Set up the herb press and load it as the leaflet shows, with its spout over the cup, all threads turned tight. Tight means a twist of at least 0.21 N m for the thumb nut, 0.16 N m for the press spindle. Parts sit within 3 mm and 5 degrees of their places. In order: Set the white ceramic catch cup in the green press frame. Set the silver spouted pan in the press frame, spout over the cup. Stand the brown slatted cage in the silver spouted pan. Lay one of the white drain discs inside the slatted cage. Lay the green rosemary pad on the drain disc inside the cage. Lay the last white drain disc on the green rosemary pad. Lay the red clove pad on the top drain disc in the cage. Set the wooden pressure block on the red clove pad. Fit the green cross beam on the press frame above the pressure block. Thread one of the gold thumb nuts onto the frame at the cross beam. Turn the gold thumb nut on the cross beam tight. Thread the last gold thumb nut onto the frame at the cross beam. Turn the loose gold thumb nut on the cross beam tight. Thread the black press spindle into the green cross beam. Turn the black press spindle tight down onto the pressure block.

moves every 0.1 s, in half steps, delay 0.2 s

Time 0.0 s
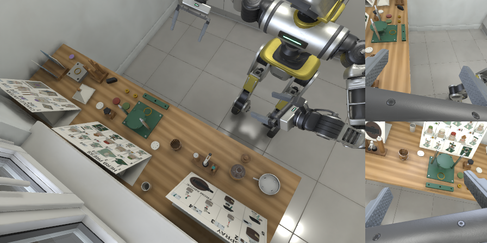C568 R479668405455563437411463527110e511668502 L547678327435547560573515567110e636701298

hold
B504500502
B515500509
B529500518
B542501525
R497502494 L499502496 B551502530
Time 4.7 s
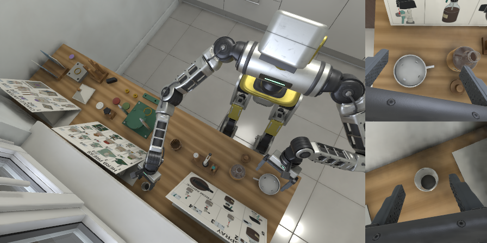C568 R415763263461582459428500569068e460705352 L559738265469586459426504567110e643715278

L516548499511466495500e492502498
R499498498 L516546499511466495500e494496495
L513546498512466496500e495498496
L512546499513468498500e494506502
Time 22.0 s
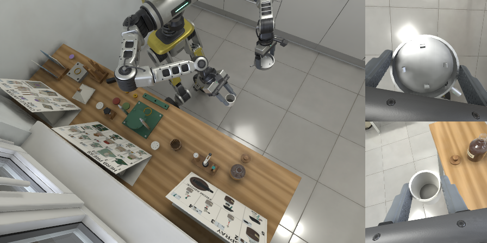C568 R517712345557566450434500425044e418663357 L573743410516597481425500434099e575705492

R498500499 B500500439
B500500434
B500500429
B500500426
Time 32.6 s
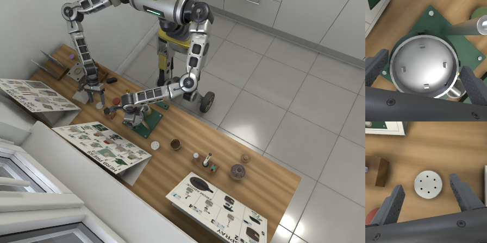C568 R329773387486582444403500524070e330683474 L394757354476597503511500599110e477706371

L541434484500474510500
L565450473500470513500
L582474465500468513500
L588494460500468513500
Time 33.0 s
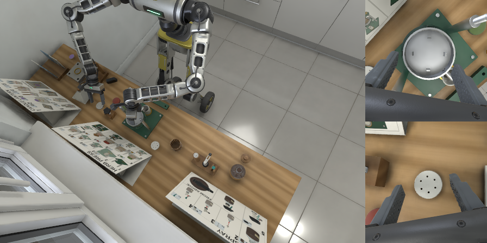C568 R329773387486582444403500524070e330683474 L402745350468595497494501600082e489704368

L590508459499468511500
L590518459497468512500
L587524456497468512500
L586530454496468511500
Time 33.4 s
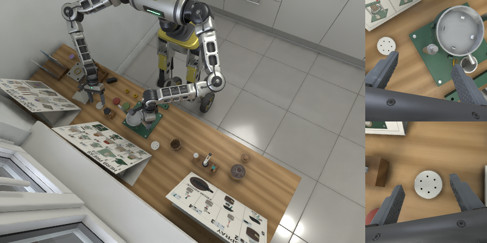C568 R329773387486582444403500524070e330683474 L422745341461591487469500595082e512706370

L585534453493468510500
L581536451493468510500
L577538449493468510500
L567540446493470510500
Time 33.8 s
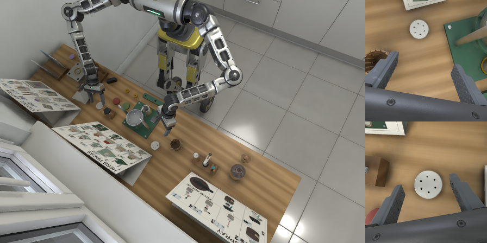C568 R329773387486582444403500524070e330683474 L443754329458586471444500583082e529705376

L556540445493472508500
L532530453495478506500
L510520464495486504500
L501510482
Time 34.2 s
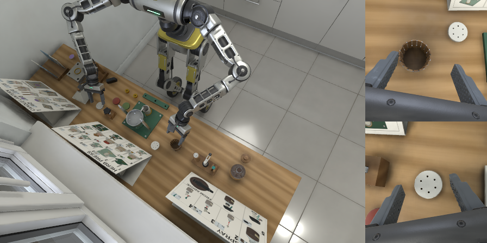C568 R329773387486582444403500524070e330683474 L453761319459583461430500572082e535706380

L498504494500498500500
hold
hold
L499510498
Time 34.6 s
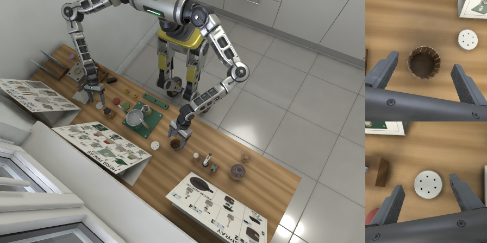C568 R329773387486582444403500524070e330683474 L453762317460582459428500569082e534707380

L496520495
L495530494
L494534492
L494530495
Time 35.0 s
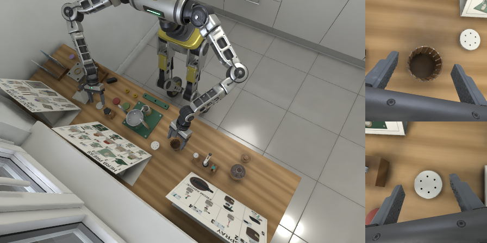C568 R329773387486582444403500524070e330683474 L452766316460582459428500569082e532709380

L496520495
L498510497
hold
hold
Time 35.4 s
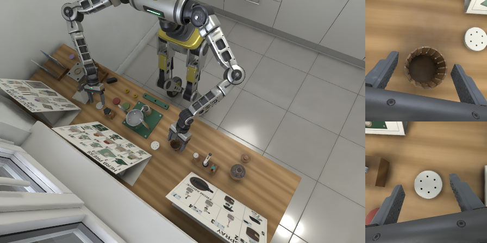C568 R329773387486582444403500524070e330683474 L451771314460582459428500569082e530712380

hold
L501500502500500500472
hold
hold
hold
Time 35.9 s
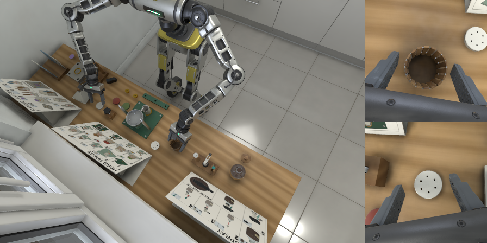C568 R329773387486582444403500524070e330683474 L451771315460582459428500569058e530712380

hold
L500500500500500500494
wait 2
L500476500
L496454505
L481440527
L462436552
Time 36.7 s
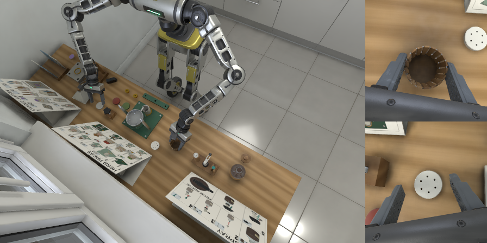C568 R329773387486582444403500524070e330683474 L451767315460582459428500569058e531710379

L453438566
L448444573
L442448575
L438450573500500500500
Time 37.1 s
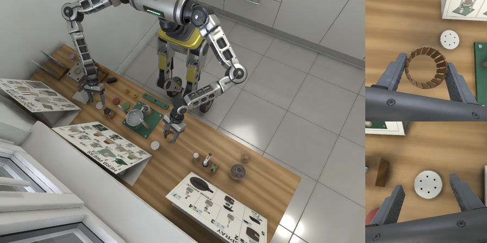C568 R329773387486582444403500524070e330683474 L443754327460582459428500569058e530709378

L435454573
L432458572
L427462569
L420468564
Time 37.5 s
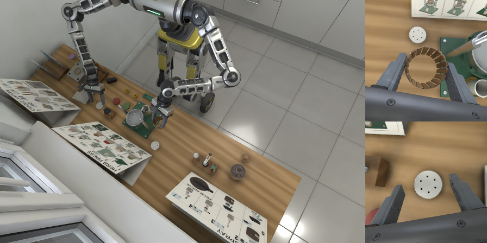C568 R329773387486582444403500524070e330683474 L429743343460582459428500569058e519712375

L411480555
L406494542
L410514511
L422532484
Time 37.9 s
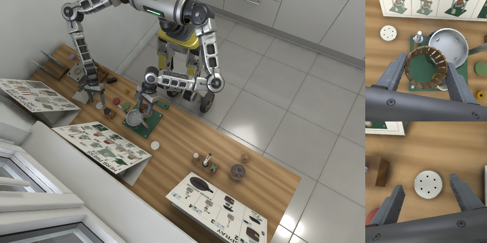C568 R329773387486582444403500524070e330683474 L408737357461582459428500569058e498716373

L448536475
L471530475
L489516483
hold
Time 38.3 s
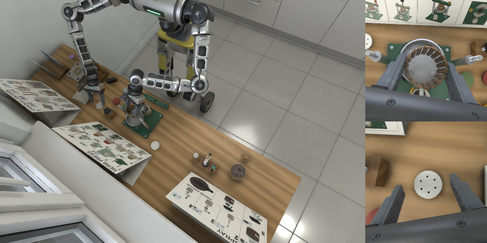C568 R329773387486582444403500524070e330683474 L395744353461582459428500569058e487717375

hold
hold
R498514494 L500516497
R497528490 L500532497
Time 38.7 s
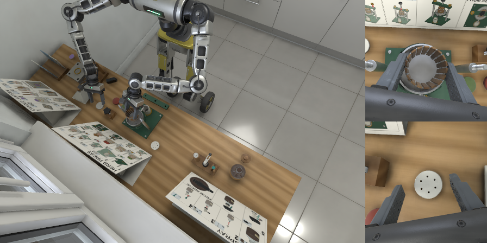C568 R329773387486582444403500524070e330683474 L395745353460582459428500569058e487717375

R499530488 L500534500
R498524491 L501528502
R498512494 L500516500
R499504498
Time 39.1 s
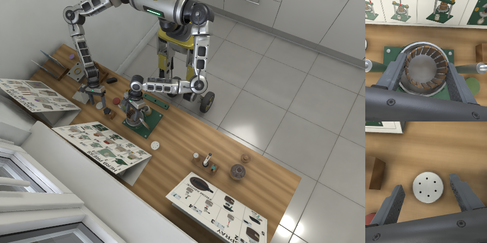C568 R328778385486582444403500524070e331687471 L395751352460582459428500569058e488719376

hold
hold
R498498501 L500500500500500500514
R498496501
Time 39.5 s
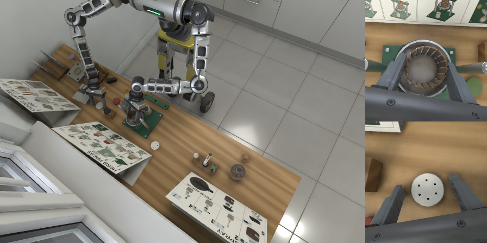C568 R328779385486582444403500524070e332687470 L395752352460582459428500569058e488719377

hold
hold
R500500500500500500476
hold
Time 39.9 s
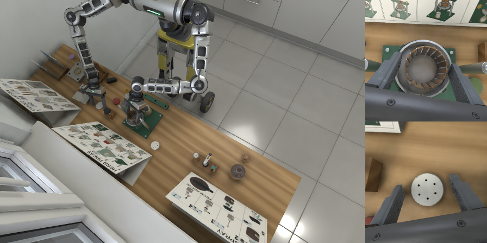C568 R328778385486582444403500524070e331687471 L395752352460582459428500569072e488719377

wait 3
R500500500500500500496
hold
hold
R500478500 L500480500
R506456501e493468508 L504458505500500500497
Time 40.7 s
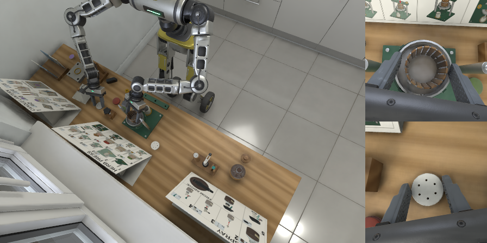C568 R328778385486582444403500524049e331687471 L395752352460582459428500569072e488719377

R534446499500496500500e493464508 L524448522
R566446495500492500500 L546450538
R585450493500490500500 L571470534
R593454489500488500500 L586496517
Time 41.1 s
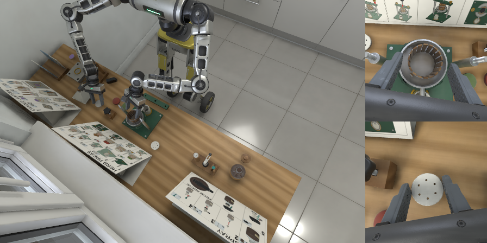C568 R335768385488582444402500521049e330681473 L400742357460582459428500569069e491717375

R597456486500488500500e506486478 L587526491
R596458484500488500500e510484467 L578548468
R596460484500488500500e514486462 L565562453
R597462481500488500500e517486457 L552564443
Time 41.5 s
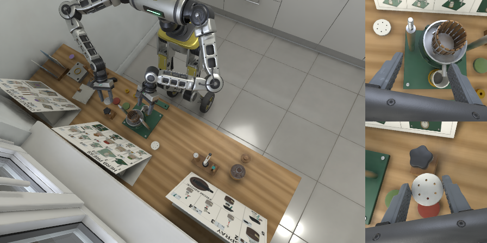C568 R356758382492582443401500513049e331678469 L418746356460582459428500569069e511717376

R596464477502490499500e520484447 L538566431
R595462473502490499500e526486445 L526566425
R594464468500488500500e534484439 L510562421
R592466462499488498500e540484437 L498554418
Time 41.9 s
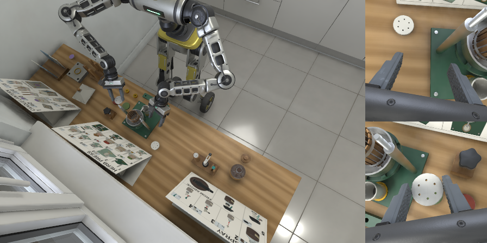C568 R380748376498582443400500503049e336674458 L428762339460582459428500569069e520717378

R582468450499488498500 L485544421
R571474438500488500500 L474536427
R545484428500490500500 L473524442
R516494425500492500500 L479512463
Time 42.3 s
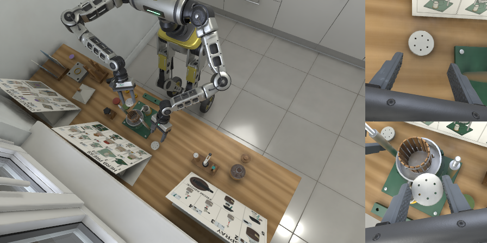C568 R396742366503582443400500495049e346672444 L425771324460582459428500569069e512718377

R495502441499494498500 L487504483
R487506460499496498500
R488504481e505496496
R495500494498498501500e502496499
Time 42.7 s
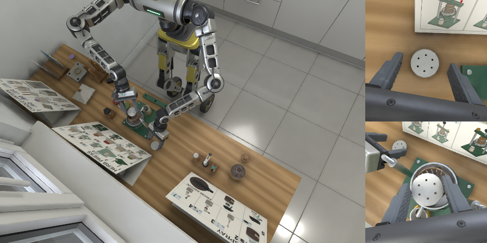C568 R397742353506582443400501490049e352673438 L422773318460582459428500569069e506718376

Re500498500
hold
R500500500
R500508500
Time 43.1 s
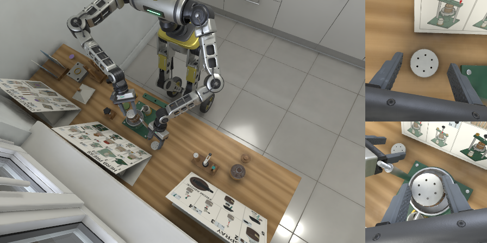C568 R396742352506582443401500489049e352672437 L422773318460582459428500569069e506718376

R498516501
R498518501
R498514501
hold
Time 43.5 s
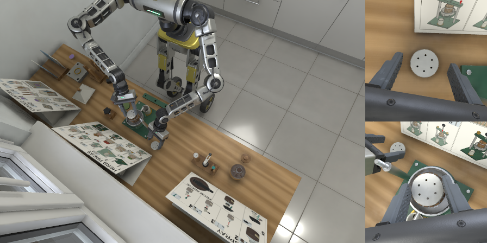C568 R396745352506582443401500489049e352674437 L422773319460582459428500569069e506718376

R500502500
hold
hold
R500500500500500500513
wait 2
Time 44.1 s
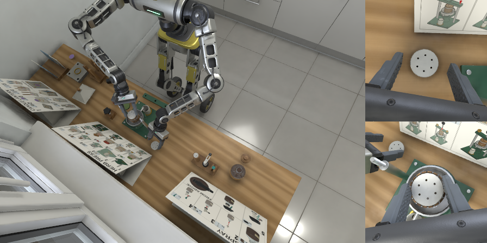C568 R396746352506582443401500489060e352675437 L422773319460582459428500569069e506718376

hold
hold
hold
hold
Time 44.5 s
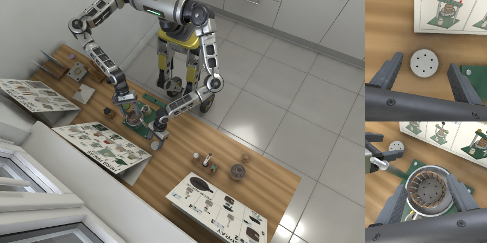C568 R396746352506582443401500489062e352675437 L422773319460582459428500569069e506718376

R493482490500498500500
R482466483500496500508
R461464492500490500500
R443474511500486500500
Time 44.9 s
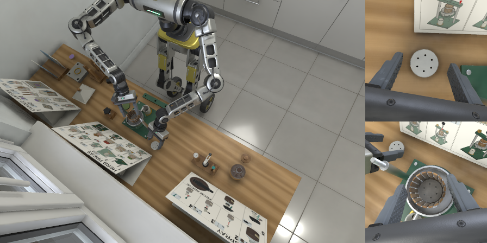C568 R394742350507582443401500488070e352673437 L422773319460582459428500569069e506718376

R443506541500484500500
R458542570500484500500
R469562582500484500500e453520561
R475566582500484500500e461518558
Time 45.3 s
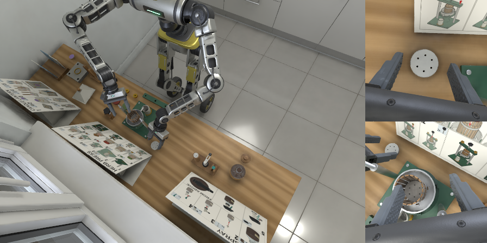C568 R383743359513582444403500477070e342673448 L422773319460582459428500569069e506718376

R478570580500484500500
R477574575502484499500
R475574567502486499500
R477570555500486500500
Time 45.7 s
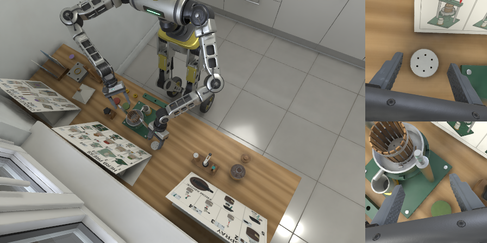C568 R379757374519582446406500466070e335679460 L422773319460582459428500569069e506718376

R478556530500488500500
R478536504500492500500
R488518497
hold
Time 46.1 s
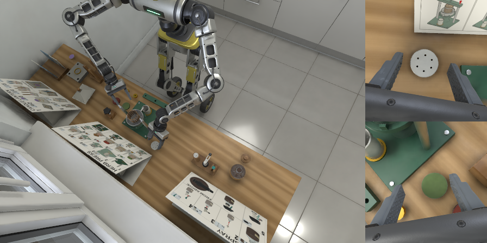C568 R373770384525582448410500457070e333683464 L422773319460582459428500569069e506718376

hold
hold
R502512493
R503524488
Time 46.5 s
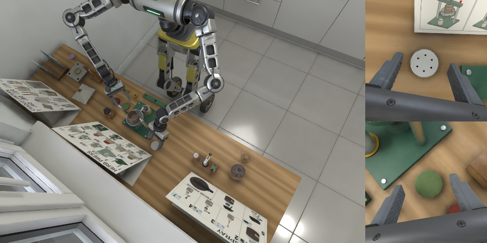C568 R372772383525582448410500456070e333683464 L422773319460582459428500569069e506718376

R503528488
R503522490
R502512496
hold
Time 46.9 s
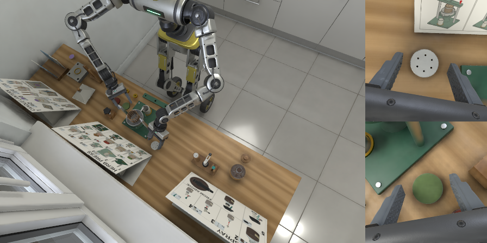C568 R373777381525582448410500457070e335687461 L422773319460582459428500569069e506718376

hold
R500500500501500502476
hold
hold
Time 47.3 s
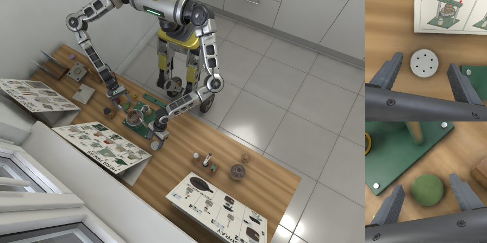C568 R373777381525582448410500457055e336687460 L422773319460582459428500569069e506718376

hold
hold
R500500500500500500497
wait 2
R500478500
R504454499500502500500
R528434497500504500500
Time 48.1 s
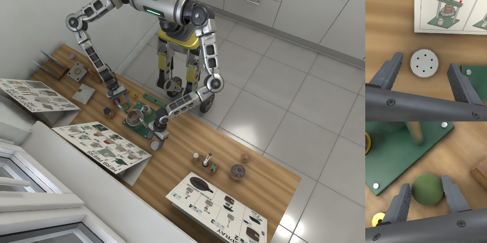C568 R373774381524582448410500457047e335686461 L422773319460582459428500569069e506718376

R553426497500506500500e495474504
R568422490500508500500e503474488
R576424484500510500500e511480474
R578428473500508500500e520482460
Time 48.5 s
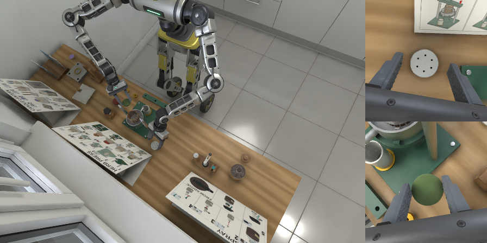C568 R385758379522582447408500462047e335681461 L422773319460582459428500569069e506718376

R573432464500508500500e528478448
R561438445500508500500e540474437
R544446426499508498500e543478437
R512468417499508498500e544486449
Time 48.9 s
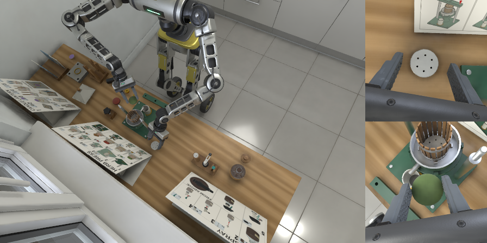C568 R399745371518582446406499467047e341676450 L422773319460582459428500569069e506718376

R486488420500508500500
R477500437
R478504459499502498500
R486504478499502498500
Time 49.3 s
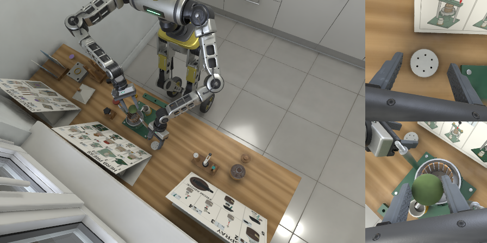C568 R398740355516582445404500472047e349675440 L422773319460582459428500569069e506718376

hold
hold
hold
R498512501 L496512495
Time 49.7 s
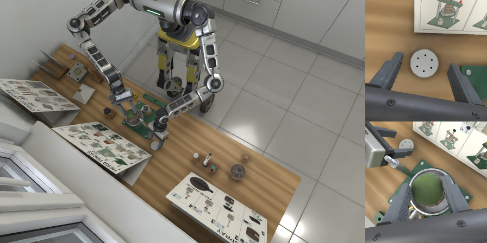C568 R397741352516582445404500473047e349676440 L422773319460582459428500569069e506718376

R498522501 L492526493
R498524501 L492528493500502500500
R500518500 L495524494
R500510500 L496514495
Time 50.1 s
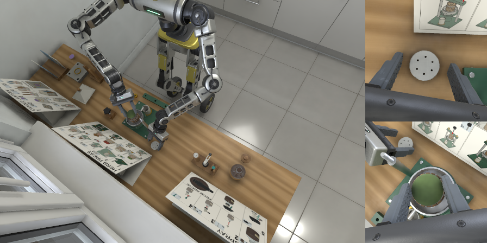C568 R396745352516582445404500473047e349678440 L421777317460582459428500570069e504719376

hold
hold
hold
R500500500500500500515 L500498500500500500476
hold
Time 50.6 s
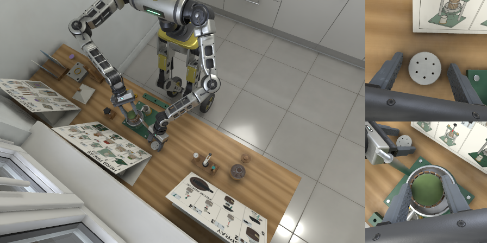C568 R396746352516582445404500473047e350679440 L420779317460582459429500570069e503720376

L500500500
hold
hold
L500500500500500500496
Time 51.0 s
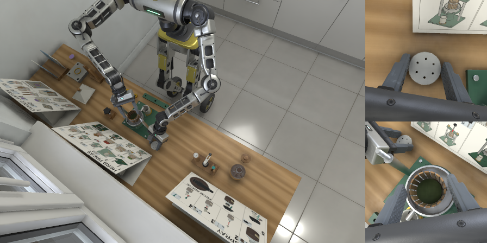C568 R396746352516582445404500473062e350679440 L420779317460582459429500570049e503720376

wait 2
R501480502 L500480500
R498460504500502500507 L500456500
R481444517500504500500 L498430501500504500500
R466444534500506500500 L496414505500510500500
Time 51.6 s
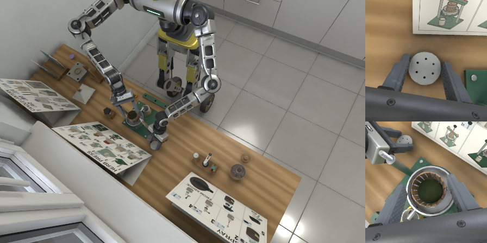C568 R396740353515582444404500474070e349676440 L420772317460582459429500570049e504718375

R449468552500506500500e456474554 L495402506500512500500
R437500563501506502500e453486564 L491402512500512500500
R434526565501506502500e456504567 L486402518500514500500
R437540563500506500500e460516569 L481404525502514499500
